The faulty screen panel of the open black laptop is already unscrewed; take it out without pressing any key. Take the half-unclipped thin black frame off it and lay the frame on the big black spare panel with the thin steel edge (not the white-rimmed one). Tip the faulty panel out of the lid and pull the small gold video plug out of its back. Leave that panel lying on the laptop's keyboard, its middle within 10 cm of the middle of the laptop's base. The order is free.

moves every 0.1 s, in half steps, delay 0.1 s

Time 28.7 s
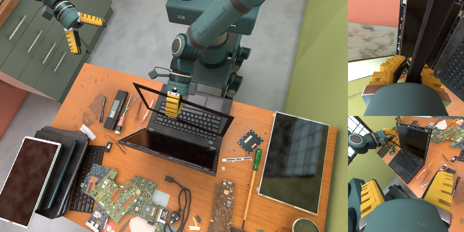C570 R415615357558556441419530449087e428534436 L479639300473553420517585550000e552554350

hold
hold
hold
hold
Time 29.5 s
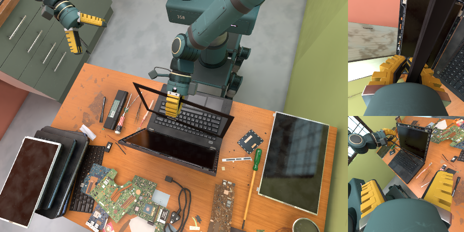C570 R415615357558556441419530449087e428534436 L479639300473553420517585550000e552554350

hold
hold
hold
hold
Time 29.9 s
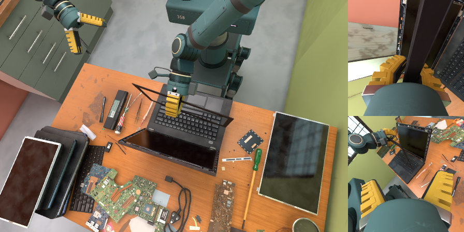C570 R415615357558556441419530449087e428534436 L479639300473553420517585550000e552554350

hold
hold
hold
hold
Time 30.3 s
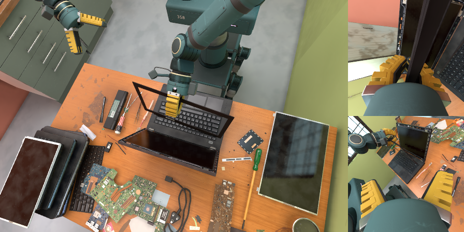C570 R415615357558556441419530449087e428534436 L479639300473553420517585550000e552554350

hold
hold
hold
hold
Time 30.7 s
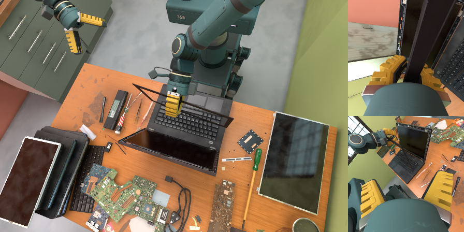C570 R415615357558556441419530449087e428534436 L479639300473553420517585550000e552554350

hold
hold
hold
hold
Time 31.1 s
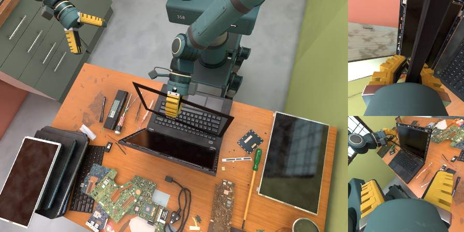C570 R415615357558556441419530449087e428534436 L479639300473553420517585550000e552554350

hold
hold
hold
Le493494507
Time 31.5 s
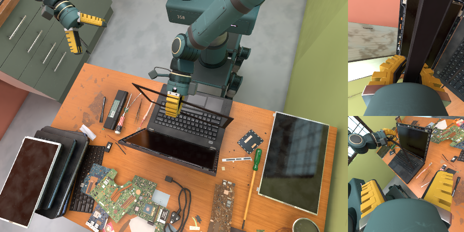C570 R415615357558556441419530449087e428534436 L479639300473553420517585550000e552554350

Le475480520
Le462472530
Le457470536
Le457474536
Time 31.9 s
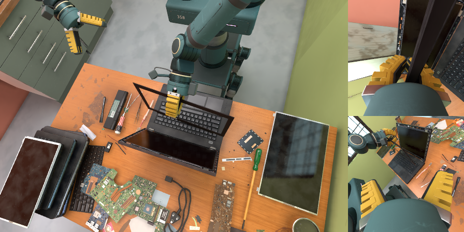C570 R415615357558556441419530449087e428534436 L479639300472553420517585550000e545549355

Le457476536
Le458480537
Le457482539
Le457484539
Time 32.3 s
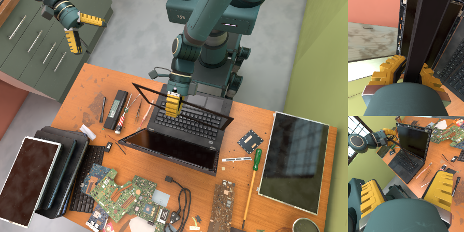C570 R415615357558556442419530449087e428534436 L479639300472553420517585550000e536545363

Le455488537
Le455490537
L507498498504500499500e475490529
L518496495510504496500
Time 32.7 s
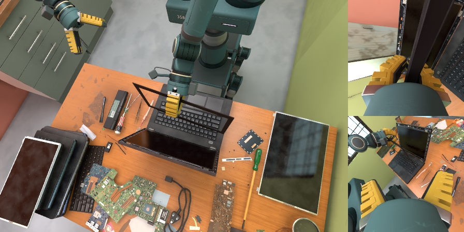C570 R415615357558556442419530449087e428534436 L479639300472553420517585550000e528542370

L542494494518508490500
L566494492529512484500
L582490490539516480500
L588490487544520478500
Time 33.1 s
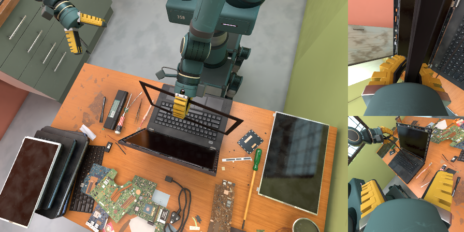C570 R415615357558556441419530449087e428534436 L490638298473568432528574562000e537537372

L593490484542524480500
L599492484538526478500e528492500
L602496482531530477500e537500485
L602500479522534477500e541506475
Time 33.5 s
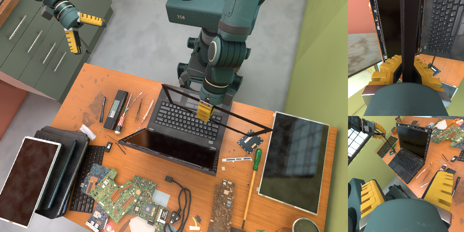C570 R415615357558556441419530449087e428534436 L510636295475588459549548572000e544534372

L604504476517542477500
L603506474512546479500
L604506473510548481500
L606508472507550482500
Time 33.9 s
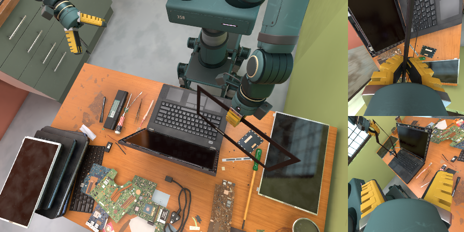C570 R415615357558556441419530449087e428534436 L532637290480595477577530557000e555537365

L604510473507550482500
L604510473507550482500
L606508472505550480500
L603508472507548482500
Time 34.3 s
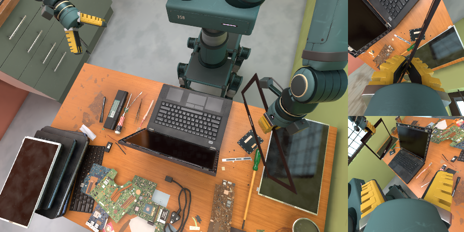C570 R415615357558556441419530449087e428534436 L555639285487598488596516525000e565542359

L604508473507548482500
L604508473505550483500
L601510473504548482500
L596514473504542484500
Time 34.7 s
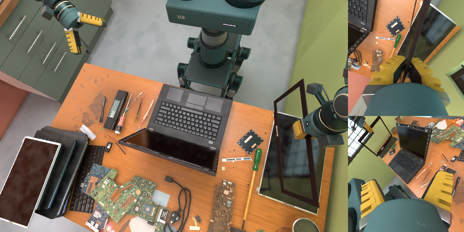C570 R415615357558556441419530449087e428534436 L578640279497600496599503489000e573549353

L585518476503532486500
L572524478501522490500
L558528481501512493500
L551532482500506494500
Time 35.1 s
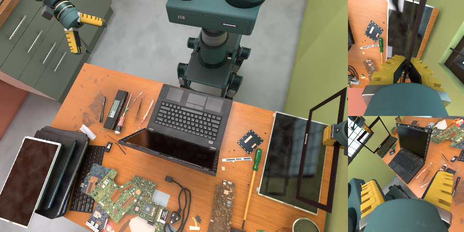C570 R415615357558556441419530449087e428534436 L596646274505600499594494467000e578557348

L546534484
L546536484497500497500
L535530487
L517526494
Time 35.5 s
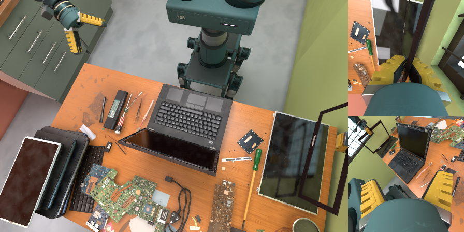C570 R415615357558556441419530449087e428534436 L605652271507600498594492467000e582565344

L504516499499500499500
hold
hold
L497500500
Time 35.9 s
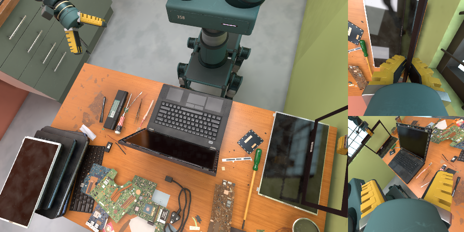C570 R415615357558556441419530449087e428534436 L606655270508600497594492467000e582566343

L483504506
L463508515
L444510521500500497500e459478505
L432512524499500496500
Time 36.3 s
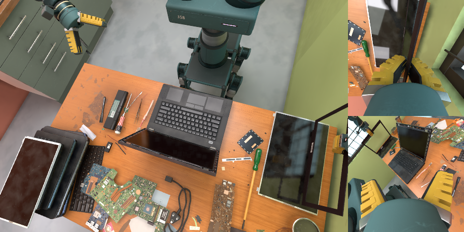C570 R415615357558556441419530449087e428534436 L601656272508600497594491467000e578563344

L421520527499500496500
L418528530
L416540530500500497500
L421548529499500496500
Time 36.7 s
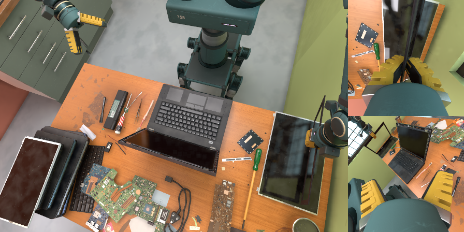C570 R415615357558556441419530449087e428534436 L582662279511599496594488467000e567560345

L430558527499500496500
L444564521
L468570510500500497500
L485574504500500497500
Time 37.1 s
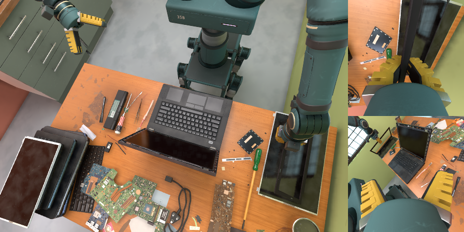C570 R415615357558556441419530449087e428534436 L570676283514599495593485467000e558565342

L494578503500500497500
L499578501499500499500
L499572501497500497500
L499566501
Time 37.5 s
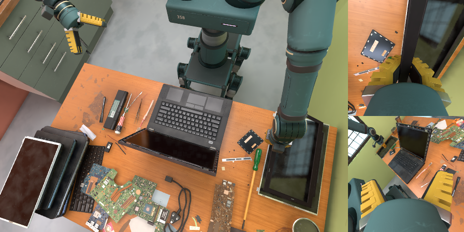C570 R415615357558556441419530449087e428534436 L569693283516599495593483467000e555577337

L497550500
L500540500
L501526499
L500518500500500500517
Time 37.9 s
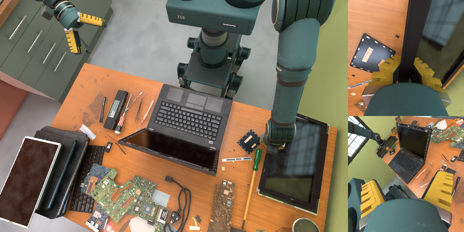C570 R415615357558556441419530449087e428534436 L569701283516598494593483467000e554584335

L500510500
L500504500
hold
hold
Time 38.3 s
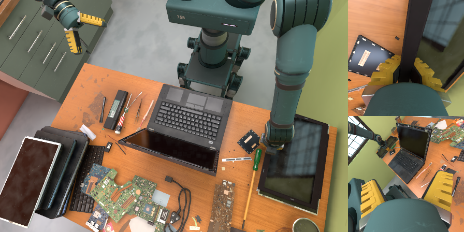C570 R415615357558556441419530449087e428534436 L569703283516598494593483467019e554586334

hold
hold
L500500500
L500502500500500500509
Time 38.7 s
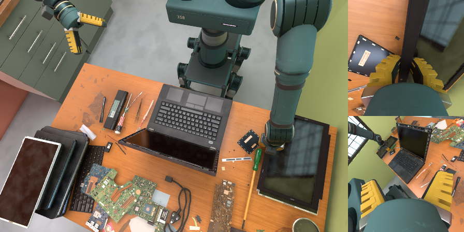C570 R415615357558556441419530449087e428534436 L569703283516598494593483467019e554586334

hold
hold
hold
hold
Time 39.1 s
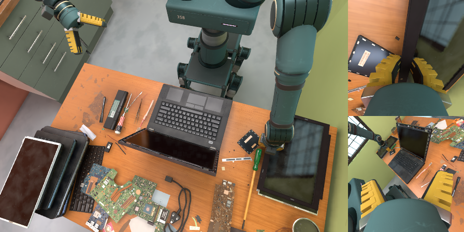C570 R415615357558556441419530449087e428534436 L569703283516598494593483467029e554586334

hold
hold
hold
R503502497501502501500 L499490501
R507504493503504503495 L496478501500500500503
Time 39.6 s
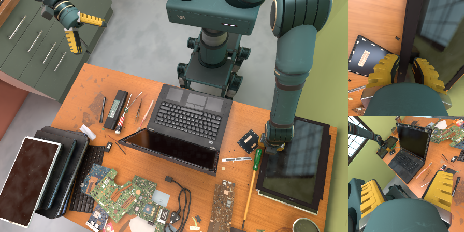C570 R416615356557557441419530450087e428534436 L569702283516598494593483467029e554585335

R508506491503506503500 L493460502
R510506490503506503487 L489448503500498500504
R515510484503510506500 L469442498499488504500
R521512478506516508480 L445444494496476510500
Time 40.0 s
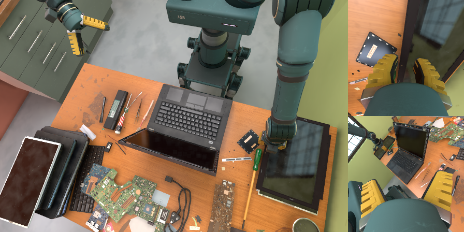C570 R418617354553560440416529454075e429533436 L566692284515599494594484471035e553577337

R525516477509518508500 L423446490493464513500
R528516474510518510487 L409446487492456517500
R529518470509520511500 L401446485492454520500
R533520466510522513487 L401446485492452520503
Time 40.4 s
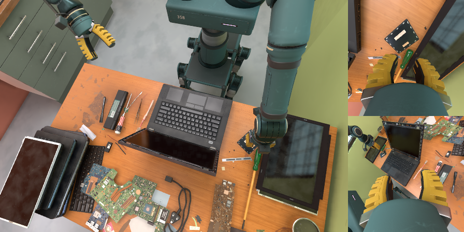C570 R425621347538568437408524470052e432531435 L545679280504600491600496505035e546569342

R535522464512524514500 L405448486492454517500
R535522464512526514487 L402448486492454517500
R536522466512526514500 L399448486492452520500
R533522466512524514487 L402448486490452519500
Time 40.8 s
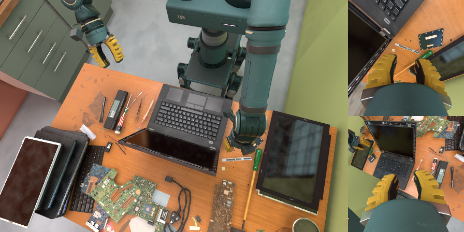C570 R432626340519576438402517490029e436530430 L523668277495599484591511540040e536564347

R536522466513524513500 L405448486490454519500
R535522464511524511490 L402448486490454519500
R532520467509520511500 L404446484490454519500
R526518473509518511493 L401446485492454520503e437502536
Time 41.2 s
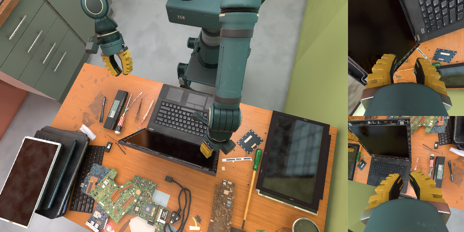C570 R439630332503582443401509507011e446529419 L503656274489596475570526567040e525562354

R525516477507518510500 L402446486493452518500e437508536
R525514477507518510500 L402446486492454517500e440512536
R518510481506512508500 L412452487490458516500
R513506487503508506492 L419458488490462516500
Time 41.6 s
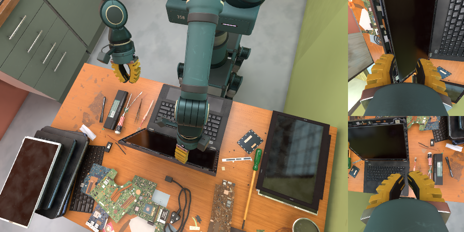C570 R444633328493584446401502517008e462529409 L485646271487593466544536582044e512565361

R507506493503506503500 L443470492495472511500
R507506493503506503500 L463480495496482507500
L487492496
L497498497499498501500
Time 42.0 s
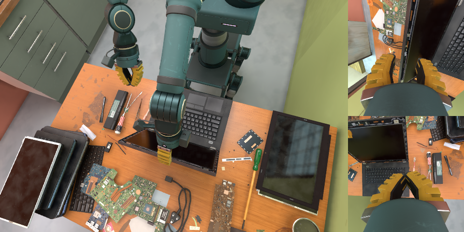C570 R445634327489585448402500521000e468530406 L476642270487591461530541586044e507567364

hold
hold
L500510497
L500520494
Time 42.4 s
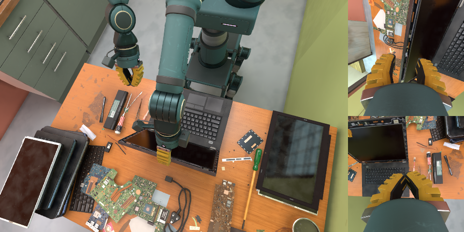C570 R445634327489585448402500521000e468530406 L476643269487591461529541586044e507568364

L498538493
L496548490
L497548492
L500538494500498500500
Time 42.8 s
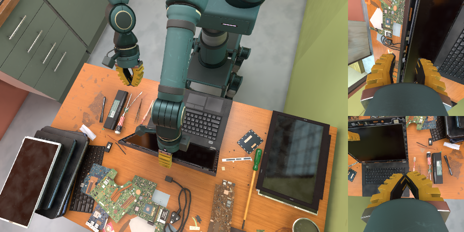C570 R445634327489585448402500521000e468530406 L476652268487591461529541587044e506574361

L503522506
L503506514499500501500
L507494524496500501500
L510488535496500501507
